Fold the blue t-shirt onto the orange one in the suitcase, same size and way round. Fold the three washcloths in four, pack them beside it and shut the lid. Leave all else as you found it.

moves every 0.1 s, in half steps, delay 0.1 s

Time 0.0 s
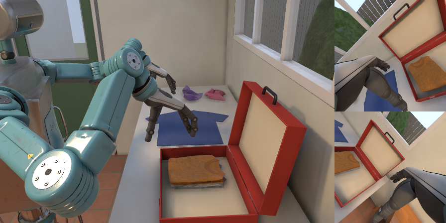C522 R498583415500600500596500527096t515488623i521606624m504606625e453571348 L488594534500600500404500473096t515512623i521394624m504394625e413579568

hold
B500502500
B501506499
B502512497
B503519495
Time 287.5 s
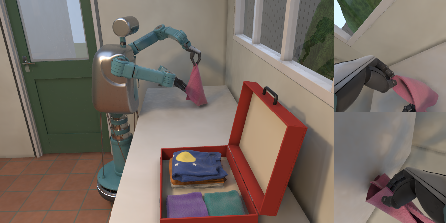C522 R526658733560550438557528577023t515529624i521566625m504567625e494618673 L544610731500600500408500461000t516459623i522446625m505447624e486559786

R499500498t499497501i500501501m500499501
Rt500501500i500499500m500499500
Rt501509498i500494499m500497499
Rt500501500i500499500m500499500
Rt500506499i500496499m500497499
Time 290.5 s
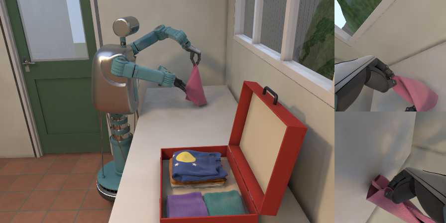C522 R526657732560550438557528577000t516542623i521556625m504554623e494618673 L544610731500600500408500461000t516459623i522446625m505447624e486559786

hold
hold
hold
hold
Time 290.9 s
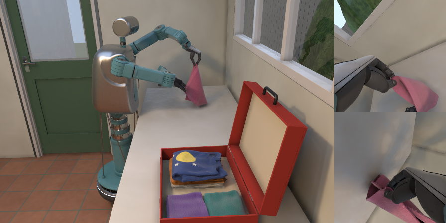C522 R526657732560550438557528577000t516542623i521556625m505554623e494618673 L544610731500600500408500461000t516459623i522446625m505447624e486559786

hold
hold
hold
R494496490501498504500 L500500503500502500500
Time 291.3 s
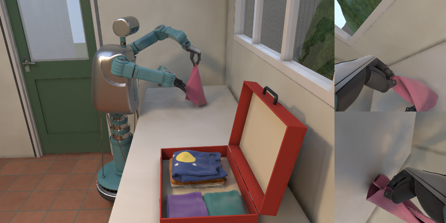C522 R526657732560550438557528577000t516542623i521556625m505554623e494618673 L544610731500600500408500461000t516459623i522446625m505447624e486559786

R487492479504494507500 L501498504
R484488475505494509500 L503498503500504500500
R484488475503494510500 L503498503500504500500
R485488473503494510500 L501498504500504500500
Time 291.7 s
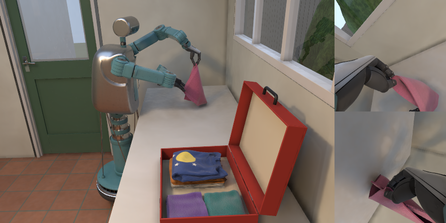C522 R523656728559555441552529580000t516542623i521556625m505554623e496618666 L544610732500600500407500463000t516459623i522446625m505447624e486560788

R485488470505492512500 L501498504500504500500
R484486469505492512500 L503498503500504500500
R486484468505492512500 L502498506500506500500
R488482468506492513500 L502498506500506500500
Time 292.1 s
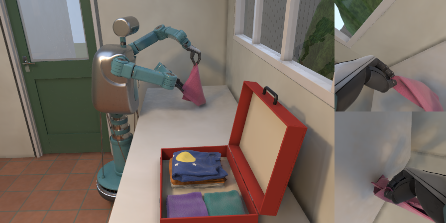C522 R520653723558561446546530584000t516542623i521556625m505554623e496617659 L545609733500600500406500465000t516459623i522446625m505447624e485560789

R490480467506492513500 L502498506500504500500
R490478467506492513500 L504498505500504500500
R493478467506490513500 L502498506500506500500
R496476467506490516500 L502498506500506500500
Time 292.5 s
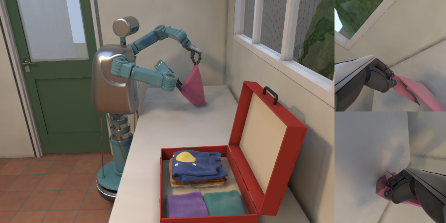C522 R517649715555569454536530588000t516542623i521556625m505554623e496616645 L545609734500600500405500469000t516459623i522446625m505447624e485560791

R497478469505490515500 L502498506500506500500
R499486480505494509500
R501496492t501518492
hold
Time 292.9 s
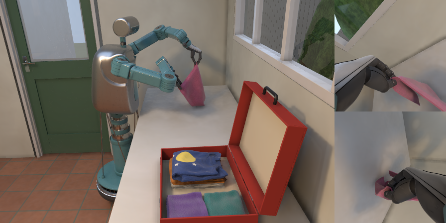C522 R516646711552575459529529591000t516542623i521556625m505554623e495614639 L546609735500600500404500472000t516459623i522446625m505447624e485560792

R500500500
hold
hold
hold
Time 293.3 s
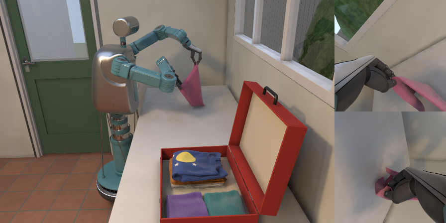C522 R516646710552576460529529591000t517542623i521556625m505554623e495614638 L546609735500600500404500472000t517459623i522446625m505447624e485560792

hold
hold
hold
hold
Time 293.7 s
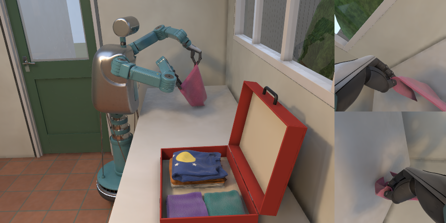C522 R516646710552575460529529591000t517542623i521556625m505554623e495614638 L546609735500600500404500472000t516459623i522446625m505447624e485560792

hold
hold
hold
hold
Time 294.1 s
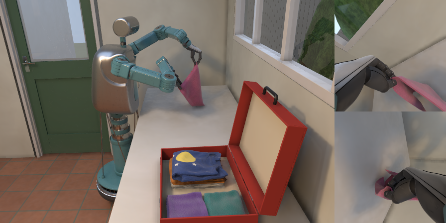C522 R516646710552575460529529591000t517542623i521556625m505554623e495614638 L546609735500600500404500472000t517459623i522446625m505447624e485560792

hold
hold
hold
hold
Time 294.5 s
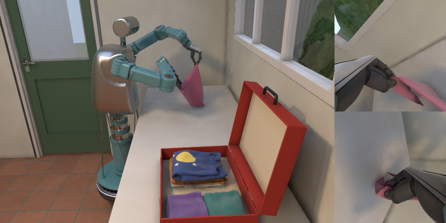C522 R516646710552575460529529591000t517542623i521556625m505554623e495614638 L546609735500600500404500472000t516459623i522446625m505447624e485560792

hold
hold
hold
hold
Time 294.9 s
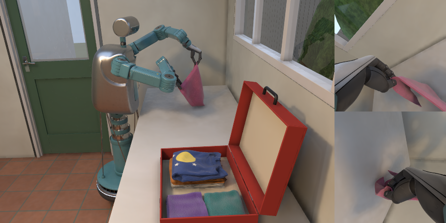C522 R516646710552575460529529591000t517542623i521556625m505554623e495614638 L546609735500600500404500472000t516459623i522446625m505447624e485560792

hold
hold
hold
hold
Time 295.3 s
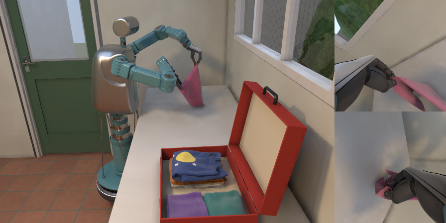C522 R516646710552575460529529591000t517542623i521556625m505554623e495614638 L546609735500600500404500472000t516459623i522446625m505447624e485560792

hold
hold
hold
hold
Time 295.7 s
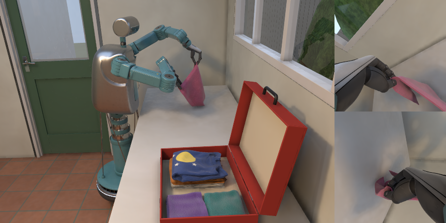C522 R516646710552575460529529591000t517542623i521556625m505554623e495614638 L546609735500600500404500472000t516459623i522446625m505447624e485560792

hold
hold
hold
hold
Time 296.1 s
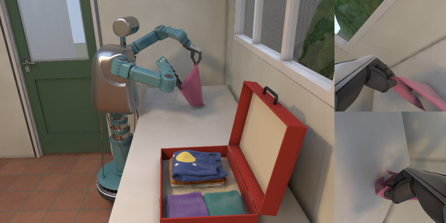C522 R516646710552575460529529591000t517542623i521556625m505554623e495614638 L546609735500600500404500472000t516459623i522446625m505447624e485560792

hold
hold
hold
hold
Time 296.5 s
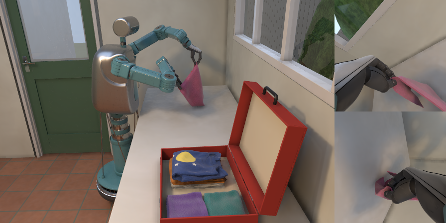C522 R516646710552575460529529591000t517542623i521556625m505554623e495614638 L546609735500600500404500472000t516459623i522446625m505447624e485560792

hold
hold
R500498497
R501490486502496506500 L501498504500502500500
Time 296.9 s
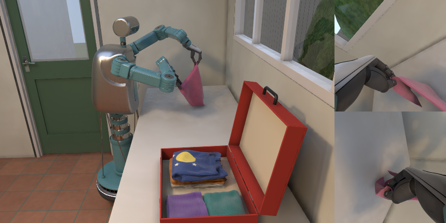C522 R516646710552575460529529591000t517542623i521556625m505554623e495614638 L546609735500600500404500472000t516459623i522446625m505447624e485560792

R504478473505492512500 L502498506500506500500
R508472467506490516500 L502498506500506500500
R511470464507488518500e487476448 L502498506500506500500
R517466464507488518500 L504498507500506500500
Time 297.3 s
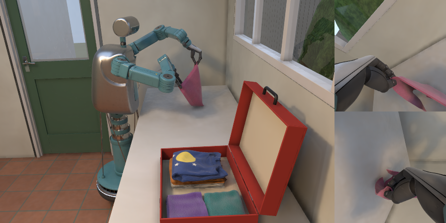C522 R517641705547581465521528594000t517542623i521556625m505554623e493611629 L546608736500600500403500476000t517459623i522446625m505447624e485560794

R520464465507488518500 L504498507500506500500
R524464466509490516500 L504498507500506500500
R527462467507490515500 L504498507500506500500
R528460468506490516500 L504498507500508500500
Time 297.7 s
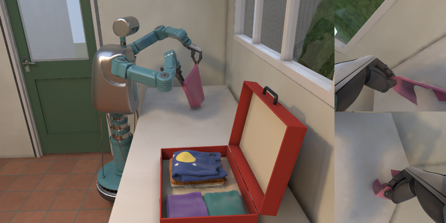C522 R521634698539588474510524596000t517542623i521556625m505554623e490607621 L547608738500600500402500480000t517459623i522446625m505447624e484561796

R528460471506488516500 L504498507500506500500
R530462474507488515500 L504498507500506500500
R530464477507490515500 L502496506500506500500
R530466480507490515500 L502496506500506500500
